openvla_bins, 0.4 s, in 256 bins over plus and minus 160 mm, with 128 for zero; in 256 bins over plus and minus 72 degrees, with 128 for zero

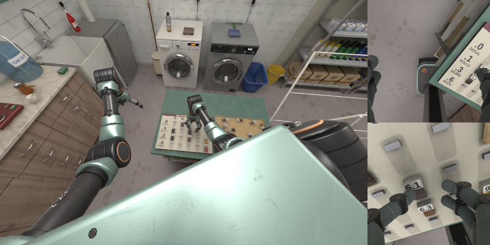R 65 44 867, 1 70 71, 93 26 -27, 34, tips 0 -26 146, 12 25 147, -12 24 147. L -313 -66 704, 0 50 87, 91 -35 20, 126, tips 0 75 145, 12 -74 147, -12 -74 147. Base. Head -24 60. Camera 829, 0 -50 -87

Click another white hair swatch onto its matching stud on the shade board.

129 135 138 128 128 128 69 128 128 128 128 128 128 128 128 128 128 128 128 128 128 128 255 128 128 128 128 128 128 128 128 128 128 128 128 128 128
